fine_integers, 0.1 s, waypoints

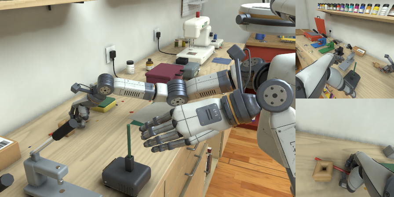R 635 -441 896, 30 14 -94, 38 -93 -1, 10, tips 17 29 106, 18 65 108, 6 43 74, -10 40 66, -21 39 60. L 467 28 1114, 20 -73 -66, -98 -18 -10, 96, tips 15 12 123, 21 -106 124, 4 -106 125, -13 -107 122, -28 -104 102. Camera 683 493 1407, -31 -86 -40, -94 34 0
63507,-44132,89579,-29681,-5805,-5041,976,1742,2919,10609,1792,6452,10757,641,4340,7444,-994,3973,6623,-2082,3905,5951,46665,2786,111450,18877,-16535,9538,9600,1502,1196,12309,2111,-10563,12424,398,-10617,12530,-1256,-10691,12153,-2815,-10436,10223

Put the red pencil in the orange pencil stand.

63499,-44119,89599,-29666,-5791,-5002,1001,1745,2911,10611,1780,6493,10807,627,4347,7507,-1002,3962,6619,-2046,3911,5941,46687,2780,111433,18878,-16533,9536,9600,1501,1196,12309,2112,-10563,12425,398,-10616,12531,-1257,-10692,12153,-2815,-10435,10223
